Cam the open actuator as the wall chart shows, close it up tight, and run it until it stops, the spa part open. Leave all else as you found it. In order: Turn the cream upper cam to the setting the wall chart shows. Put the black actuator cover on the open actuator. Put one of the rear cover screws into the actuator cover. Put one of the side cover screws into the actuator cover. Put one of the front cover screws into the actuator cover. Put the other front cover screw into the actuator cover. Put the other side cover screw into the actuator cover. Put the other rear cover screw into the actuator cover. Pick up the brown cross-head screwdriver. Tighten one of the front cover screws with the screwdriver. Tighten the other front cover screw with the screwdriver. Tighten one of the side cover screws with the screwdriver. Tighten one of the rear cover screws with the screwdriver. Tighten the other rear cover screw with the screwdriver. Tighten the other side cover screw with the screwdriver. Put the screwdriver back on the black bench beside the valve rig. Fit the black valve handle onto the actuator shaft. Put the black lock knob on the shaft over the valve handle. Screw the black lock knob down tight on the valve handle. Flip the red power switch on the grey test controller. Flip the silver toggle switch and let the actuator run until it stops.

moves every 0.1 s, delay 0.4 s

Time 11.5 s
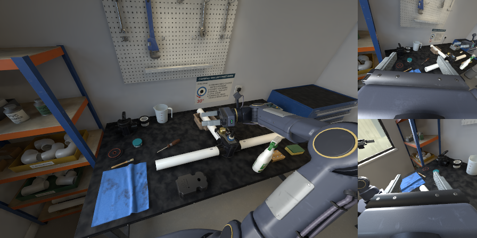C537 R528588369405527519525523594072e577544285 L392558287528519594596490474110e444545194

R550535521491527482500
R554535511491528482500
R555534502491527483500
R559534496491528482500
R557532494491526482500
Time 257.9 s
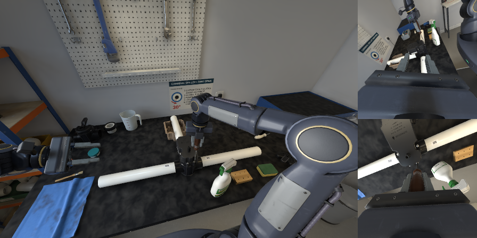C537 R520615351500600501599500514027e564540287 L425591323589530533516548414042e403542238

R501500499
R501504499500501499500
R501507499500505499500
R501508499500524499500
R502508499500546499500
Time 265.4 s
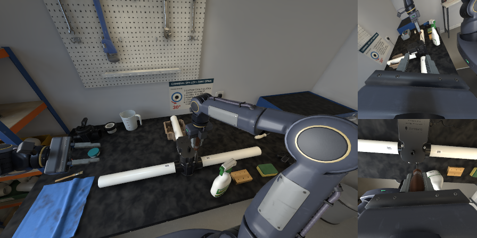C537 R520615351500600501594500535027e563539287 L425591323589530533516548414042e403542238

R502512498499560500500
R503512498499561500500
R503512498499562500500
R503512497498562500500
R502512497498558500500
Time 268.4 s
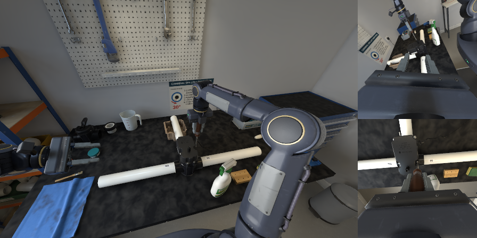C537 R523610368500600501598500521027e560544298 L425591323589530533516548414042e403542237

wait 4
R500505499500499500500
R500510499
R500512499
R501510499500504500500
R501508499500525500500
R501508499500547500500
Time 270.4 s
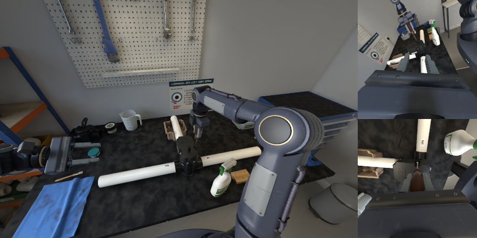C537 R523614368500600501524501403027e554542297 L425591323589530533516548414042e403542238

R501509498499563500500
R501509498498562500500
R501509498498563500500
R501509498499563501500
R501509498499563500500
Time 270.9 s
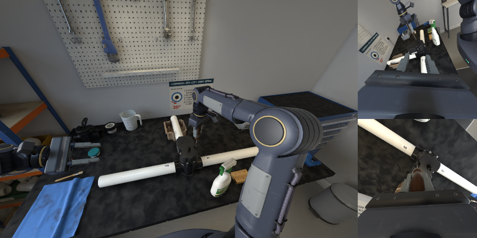C537 R523614368500600501418501443027e550540296 L425591323589530533516548414042e403542238

R501509498499562500500e485499499
R501509498499562500500e484499499
R501509498499563501500e484499499
R501509498499564501500
R501509498499563500500
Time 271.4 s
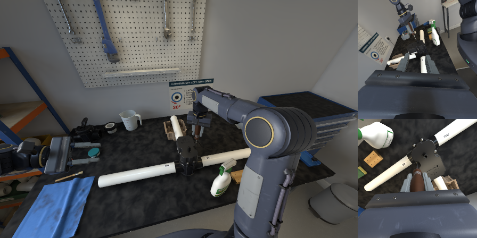C537 R523614368500600501407500538027e546540295 L425591323589530533516548414042e403542238

R501509498499562500500
R501509498499563500500
R501509498499562501500
R501509498499562501500
R501509498499564500500
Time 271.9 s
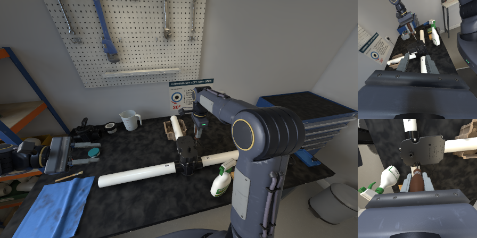C537 R523614368500600501493499600027e539539293 L425591323589530533516548414042e403542238

R500509498498558500500
R501509498499539500500
R501509498499515500500
hold
hold
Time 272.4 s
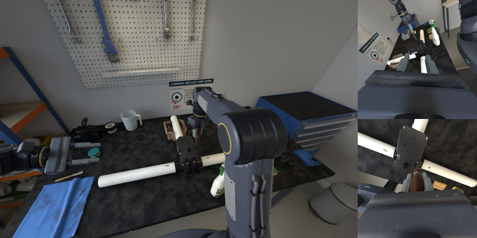C537 R523615368500600501590500543027e528539291 L425591323589530533516548414042e403542238

R501502499
R501496500499495500500
R501495500499475500500
R500496499500453501500
R501498498500441501500
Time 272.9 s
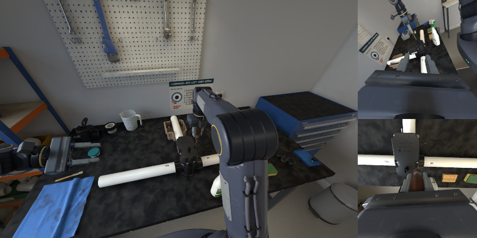C537 R523615368500600501595500532027e527539291 L425591323589530533516548414042e403542238

R501499498501440500500
R501499499501441500500
R501499499500439500500
R501499499500440500500
R501499499500439500500
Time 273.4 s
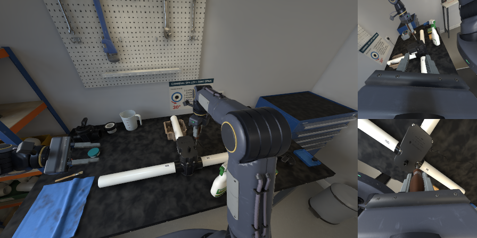C537 R523613368499600500554500584027e532539292 L425591323589530533516548414042e403542238

R501500499500440500500
R501500499500440500500
R501499499500440500500
R501499499500439500500
R501499499500440500500
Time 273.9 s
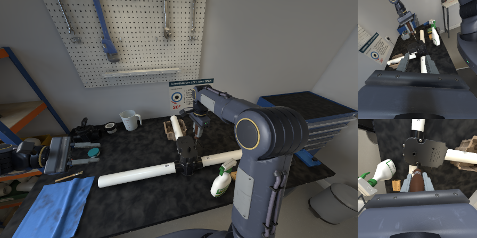C537 R523613368500600500441500580027e542539293 L425591323589530533516548414042e403542237

R501500499500438500500
R501499499500440500500
R501499499500439500500
R501499499500440500500
R500500499500439500500
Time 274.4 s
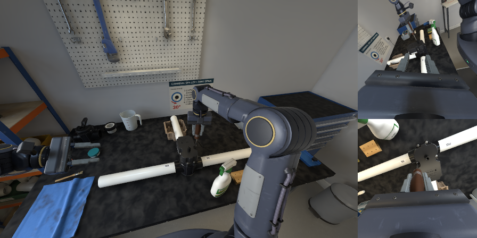C537 R523613368500600499401500484027e547540295 L425591323589530533516548414042e403542237

R500500499500439500500
R501499499500440500500e504502502
R501499499500440500500
R500499499501438500500
R500500499501439500500
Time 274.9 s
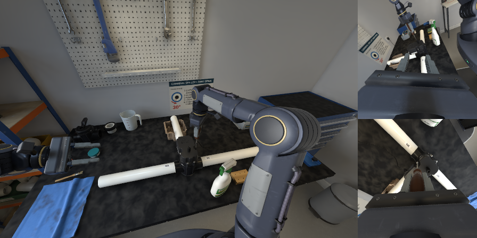C537 R523613368501600500460500408027e551541296 L425591323589530533516548414042e403542237

R501499499500439500500
R501499499500439500500
R500499500500439500500
R500499499500439500500
R500499499500444500500
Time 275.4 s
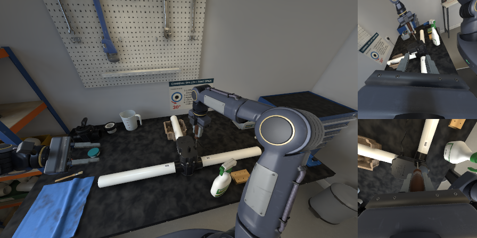C537 R523613368501600501563500423027e555542297 L425591323589530533516548414042e403542237

R501500499500464501500
R501500499500486500500
hold
R500499499500500500500
R500500499
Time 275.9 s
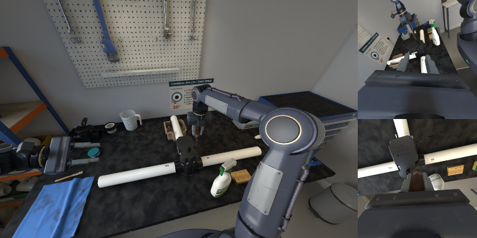C537 R523613368500600501598500519027e559544299 L425591323589530533516548414042e403542237

R501503499
R501507498500504500500
R501508498500525500500
R501508498500547500500
R501508499499560501500
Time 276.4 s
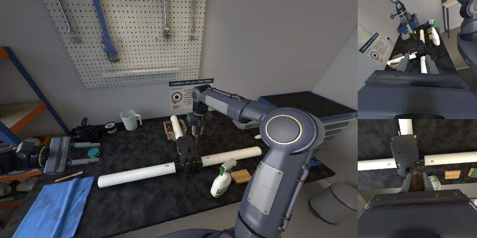C537 R523614368500600500598500521027e559544299 L425591323589530533516548414042e403542237

R501508499499563501500
R501508498499562500500
R501508497499563500500
R502508497499562500500
R502508497499562501500
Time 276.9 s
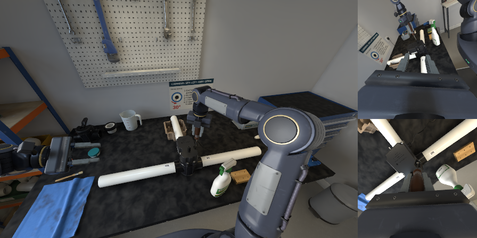C537 R523615369500600501590501457027e558543299 L425591323589530533516548414042e403542238

R502508498499563501500e488497498
R501508498498563500500
R501508498498564500500
R501508498499562500500
R501508497499562500500
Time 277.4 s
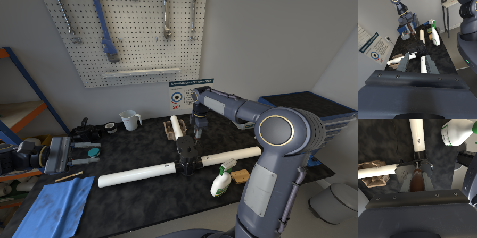C537 R523615368500600502503502400027e554542297 L425591323589530533516548414042e403542238

R501508498499563500500
R501508498498563501500
R502508498498562501500
R501508497499563500500
R501508497499563500500
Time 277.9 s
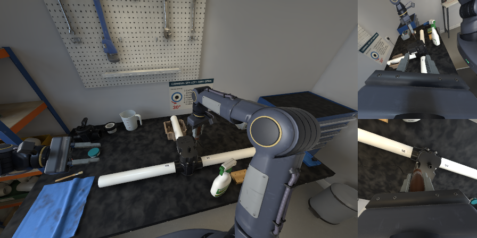C537 R523615368501600501407501464027e548540295 L425591323589530533516548414042e403542238

R501508498499563500500
R502508498498564501500
R501508498498563500500
R501508497499563500500e482500498
R501508497499564500500e480500498
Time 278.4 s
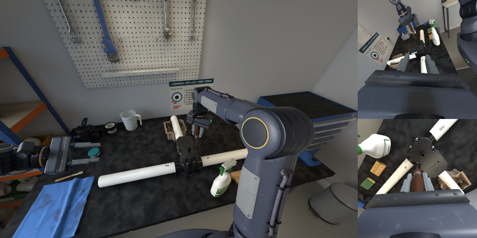C537 R523615368500600501419500558027e544539294 L425591323589530533516548414042e403542238

R501508497499564500500
R501508498498563500500
R501508498498562500500
R501508497498563500500
R501508497499560500500
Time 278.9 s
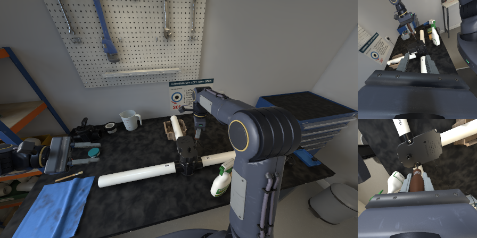C537 R523615368500600501517499599027e537539292 L425591323589530533516548414042e403542238

R501508497499539500500
R501508497499515500500
hold
R502508498
R502507498
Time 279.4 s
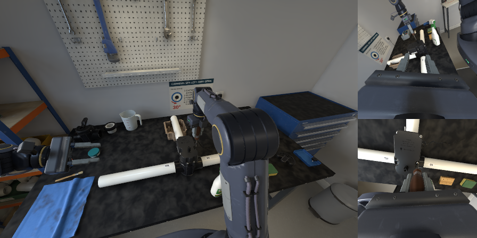C537 R523615368500600501594500535027e527539291 L425591323589530533516548414042e403542238

R501501499
R501496500499496500500
R501495500499475500500
R501496499500453500500
R501497498500442501500
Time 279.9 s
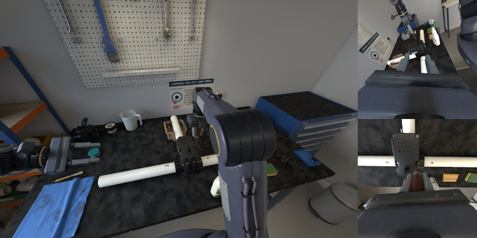C537 R523615368500600501595500530027e526539291 L425591323589530533516548414042e403542238

R501499498500440501500
R501499499500439501500
R501499499500440500500
R501499499500440500500
R501499499500439500500
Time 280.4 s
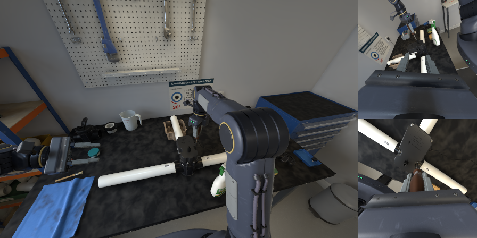C537 R523613368499600500556501583027e531539292 L425591323589530533516548414042e403542237

R501499499500440500500
R501500499500439500500
R501500498500438500500
R501499498500439500500
R501499499500440500500
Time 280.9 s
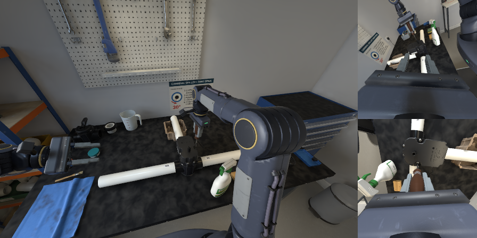C537 R523613368500600499452501588027e540539293 L425591323589530533516548414042e403542237

R501500500500440500500
R501500500500440500500
R501499499500440500500
R500499499500438500500
R501499499500438500500
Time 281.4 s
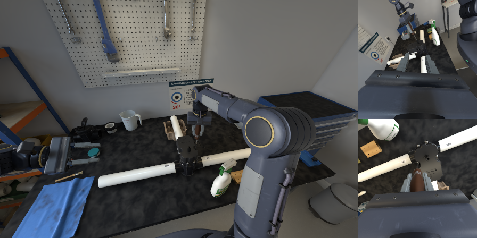C537 R523614368501600499400501496027e546540295 L425591323589530533516548414042e403542238

R501499499500439500500e505502502
R501499499500440500500
R500499499500439500500
R501500499500438500500
R500500499500438500500
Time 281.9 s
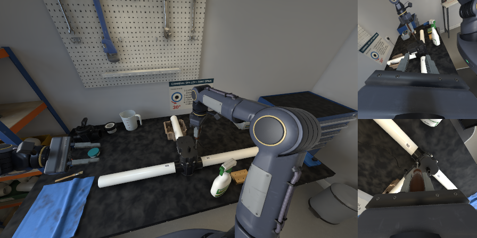C537 R523613368501600500469500405027e551541296 L425591323589530533516548414042e403542237

R500499499500438500500
R500499499500440500500
R501499499500439500500
R501499499500440501500
R500499499500442501500
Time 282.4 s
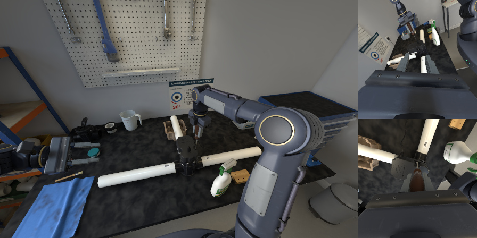C537 R523614368501600501563500422027e555542297 L425591323589530533516548414042e403542237

R500500499500463500500
R500500499500486500500
hold
R501499499
hold
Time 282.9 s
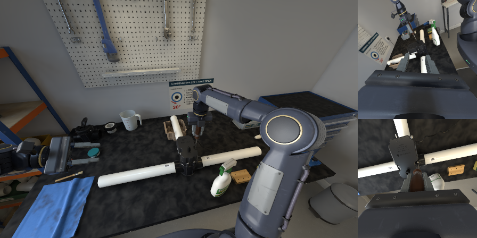C537 R523613368499600500599501516027e559544298 L425591323589530533516548414042e403542237

R501503499
R501508499500504500500
R501509499500524499500
R501508498500547499500
R502508498500559500500
R502508498499563500500
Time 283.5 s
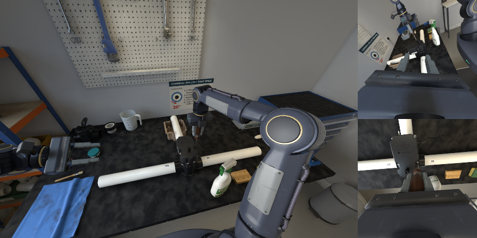C537 R523615368499600500598501520027e559544299 L425591323589530533516548414042e403542237

R502508498499562500500
R502508498499562500500
R502508498499563500500e488497498
R502508498498563500500
R501508497498562500500
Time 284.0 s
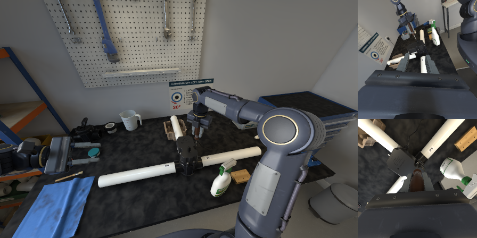C537 R523615368500600501571501430027e556542298 L425591323589530533516548414042e403542238

R502508497499563500500
R501508497499563500500
R502508498498564500500
R501508498498563500500
R501508498498563500500
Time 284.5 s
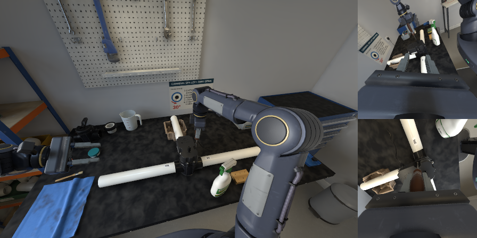C537 R523615368500600501480501402027e552541296 L425591323589530533516548414042e403542238

R501508497499563500500
R502508497499563501500
R502508497499564501500
R501508498498562500500
R501508498498563500500e482499500
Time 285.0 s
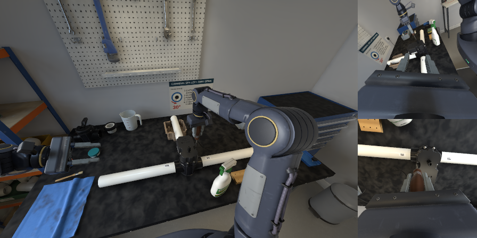C537 R523615368501600501403501474027e548540295 L425591323589530533516548414042e403542238

R501508498499562500500
R501508497499563500500
R501508498499564500500
R501508498498564500500
R501508498498563500500
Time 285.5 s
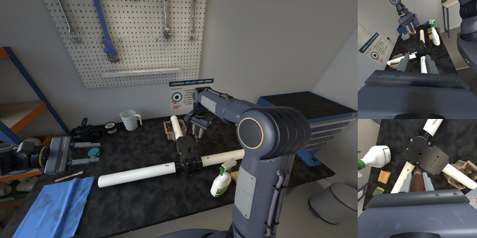C537 R523615368499600501442499582027e541539293 L425591323589530533516548414042e403542238

R501508498499562500500
R501508498499563500500
R502508498499564500500
R502508498498559500500
R501508498498539500500
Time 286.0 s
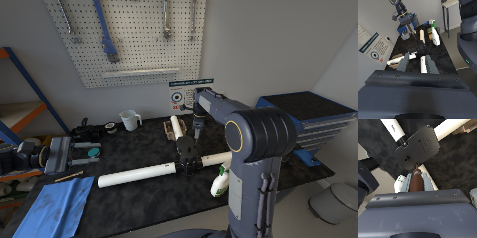C537 R523615368499600501538499593027e535539292 L425591323589530533516548414042e403542238

R501508498499515499500
hold
hold
R502501499
R502496500499496500500
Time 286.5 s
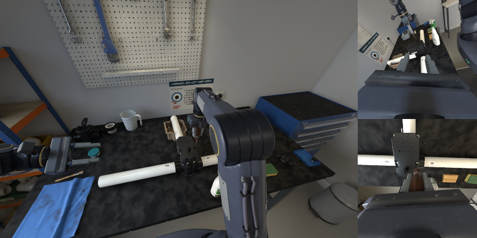C537 R523615368499600501595500530027e526540291 L425591323589530533516548414042e403542238

R501495500499475500500
R501496498500453500500
R501498498501441500500
R501499499501440501500
R501499499500439500500
R501499499500439500500
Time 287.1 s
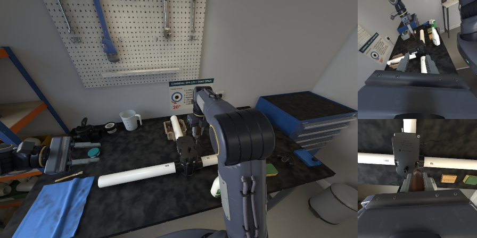C537 R523614368500600500586500551027e529539291 L425591323589530533516548414042e403542237

R500499498500439500500
R501499498500440500500
R501499499500438500500
R501499499500439500500
R501499499500440500500
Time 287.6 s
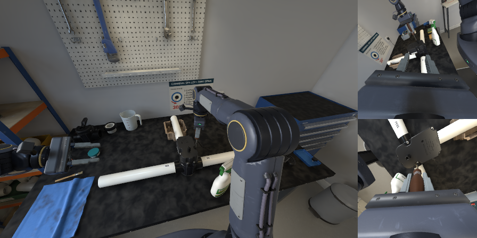C537 R523614368499600500495500600027e538539292 L425591323589530533516548414042e403542237

R501499499500440500500
R501500499500438500500
R501500499500438500500
R501499499500440500500e505502503
R501499499500438500500
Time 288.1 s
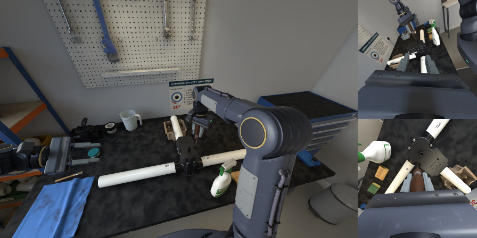C537 R523614368500600499413500550027e544539294 L425591323589530533516548414042e403542237

R501499499500438500500
R501499499500440500500
R501499500500439500500
R501500500500438500500
R500500500501439500500
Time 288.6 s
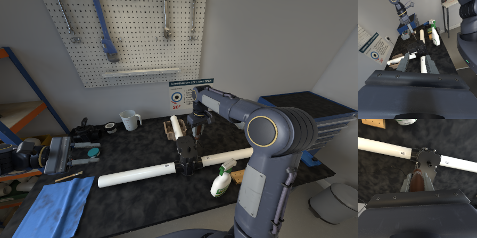C537 R523614368501600499423500436027e549540296 L425591323589530533516548414042e403542237

R500499499501438500500
R500499499500440500500
R501499499500438500500
R500500499500438500500
R501499499500438500500
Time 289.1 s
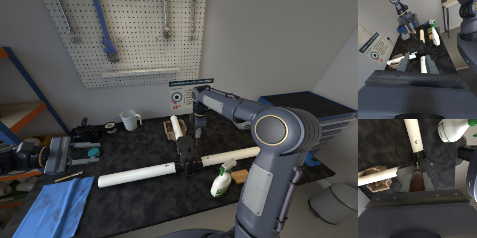C537 R523614368501600500523500403027e554542297 L425591323589530533516548414042e403542237

R500499498500439500500
R500499499500443500500
R500500499500464500500
R501500499500486500500
hold
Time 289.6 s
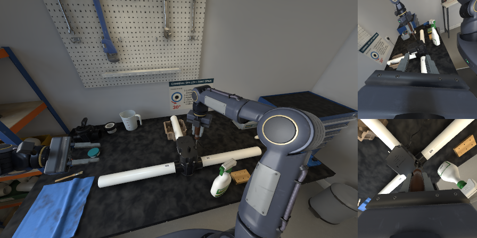C537 R523614368500600501597500477027e558543298 L425591323589530533516548414042e403542237

hold
R500503499500500501500
R500507498499504501500
R501508498499524500500
R501508499500547500500
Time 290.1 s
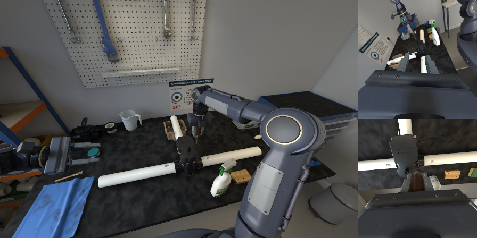C537 R523614368500600501598500521027e559544299 L425591323589530533516548414042e403542237

R501508499500559500500
R501508499499563500500e489497498
R502508499499564500500e488497497
R502508498499563500500
R502508498499562500500
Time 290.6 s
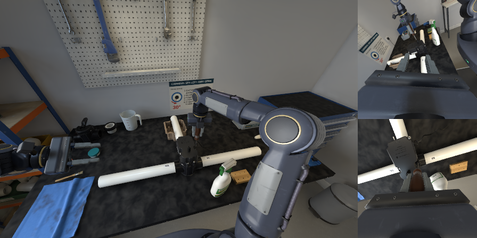C537 R523615368499600501599501489027e558543299 L425591323589530533516548414042e403542238

R502508497499563500500
R502508498499564500500
R502508498499563500500
R502508498499562500500
R502508498499563500500
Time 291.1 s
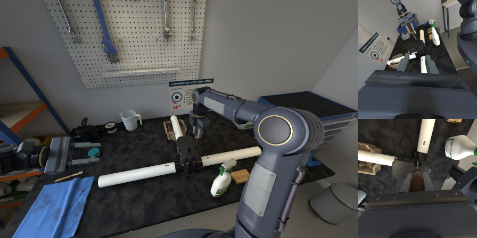C537 R523615368500600502524502403027e553541297 L425591323589530533516548414042e403542238

R501508498498563500500
R501508498498562500500
R501508498499563500500
R502508497499564500500
R502508497499564500500e485499499
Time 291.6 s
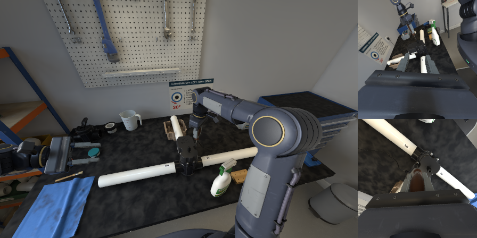C537 R523615368500600502431502428027e550540295 L425591323589530533516548414042e403542238

R502508498499563500500e484499499
R501508498498563500500e484500500
R501508498498562500500e484500500
R501508497499562500500
R502508497499563500500
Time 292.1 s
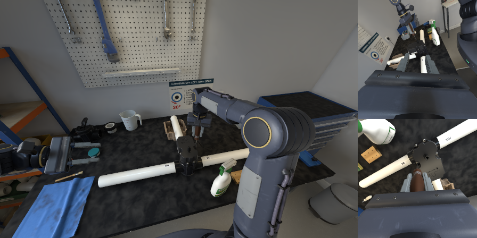C537 R523615368500600501408500540027e543539294 L425591323589530533516548414042e403542238

R502508498498563500500
R501508498498564500500
R501508498498563500500
R501508497499563500500
R501508497499562500500
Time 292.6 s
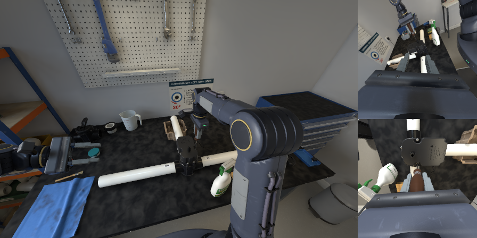C537 R523616368500600501483499598027e537539293 L425591323589530533516548414042e403542238

R501508497498560500500
R501508498498539500500
hold
hold
hold
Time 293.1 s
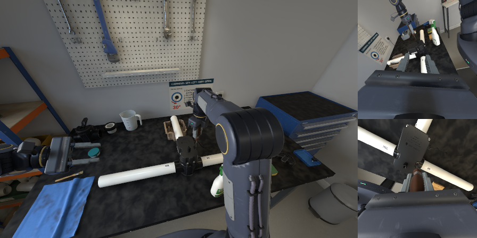C537 R523616368499600501587500550027e526540291 L425591323589530533516548414042e403542238

R502501499
R501496500499496500500
R501494499499475500500
R501495498500452500500
R501498498500441501500
R501499499500440501500
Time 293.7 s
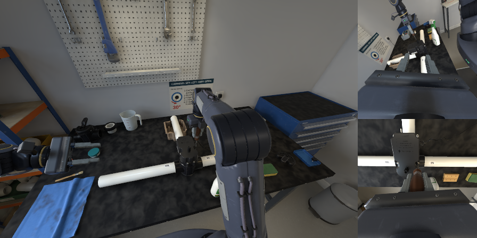C537 R523616368499600501596500529027e525540291 L425591323589530533516548414042e403542238

R501499500500440501500
R501499499501440500500
R501499499501440500500
R501499499500439500500
R501499499500438500500
